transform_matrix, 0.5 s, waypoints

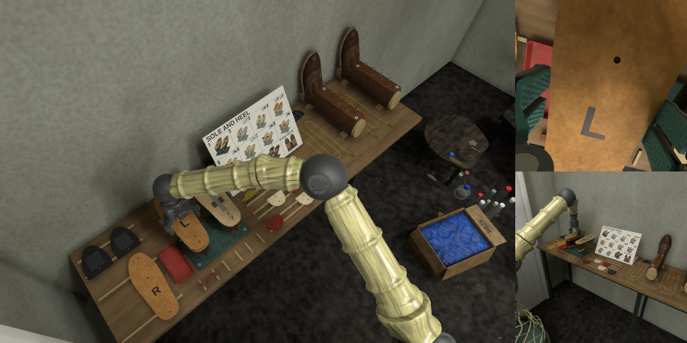R 876 -49 166, 0 1 -100, -10 -99 -1, 100. Base. Camera 298 115 1299, 39 -37 -84, -72 -70 -3
matrix: 0.995 -0.100 0.004 0.876 -0.100 -0.995 0.009 -0.049 0.003 -0.009 -1.000 0.166; gripper: 0.100
base: 0.000 0.000 0.000

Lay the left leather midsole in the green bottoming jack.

matrix: 0.995 -0.100 0.005 0.876 -0.100 -0.995 0.008 -0.049 0.004 -0.009 -1.000 0.153; gripper: 0.092
